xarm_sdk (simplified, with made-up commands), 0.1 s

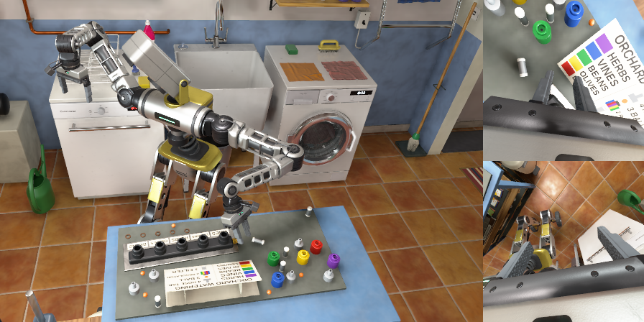R 251 -316 418, 0 0 -100, 0 -100 0, 110. L 339 472 137, 9 42 -90, 98 -19 1, 35. Base. Camera 1243 800 1316, -70 -29 -65, -44 90 8
right.set_servo_cartesian([250.9, -316.0, 418.1, -180.0, 0.0, 0.0])
right.set_gripper_position(850)
left.set_servo_cartesian([338.5, 471.8, 136.9, 179.7, -25.7, 78.9])
left.set_gripper_position(268)
base.move(0.0, 0.0, 0.0)

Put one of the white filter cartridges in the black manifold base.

left.set_servo_cartesian([304.4, 477.7, 124.6, 179.9, -28.4, 85.8])
